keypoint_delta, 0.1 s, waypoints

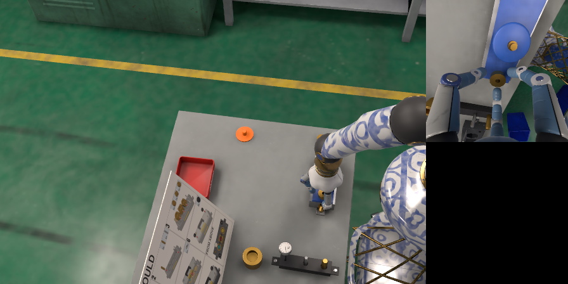R 181 1486 724, 1 100 0, 90 -1 -43, 43, tips 0 -30 146, 26 15 146, -26 15 146. Base. Camera 1558, -7 85 52, 100 9 0

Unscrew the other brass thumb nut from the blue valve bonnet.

R500501500512499494489499506t500507500i493496500m505497500 B500500500
